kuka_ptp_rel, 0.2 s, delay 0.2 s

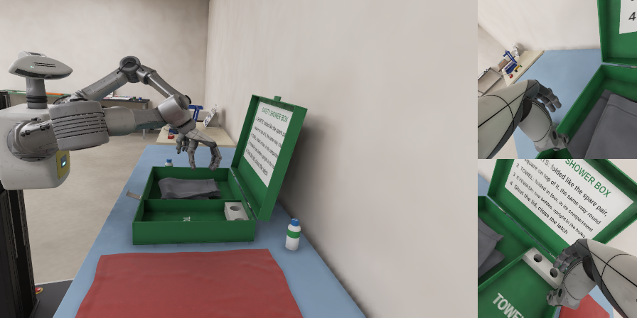R joints 89 84 -76 127 72 -69 69, 618 -293 252, 0 0 -100, 100 0 0, 49, tips 13 18 134, 25 83 136, 7 83 135, -11 84 132. L joints 126 46 -123 94 -82 75 -61, 622 167 196, -2 -4 -100, -54 -84 4, 53, tips 13 -16 134, 25 -85 135, 7 -86 135, -12 -86 131. Torso joints 625. Base. Camera 379 -1253 557, 35 90 -26, 94 -34 8

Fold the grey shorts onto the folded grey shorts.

R: PTP_REL {A1 -0.02, A2 -0.08, A3 -0.01, A4 -0.15, A5 -0.02, A6 0.03, A7 -0.07}
R: GRIP(48.9)
L: PTP_REL {A1 -1.47, A2 -2.56, A3 0.04, A4 -1.36, A5 2.20, A6 1.31, A7 5.63}
L: GRIP(53.5)
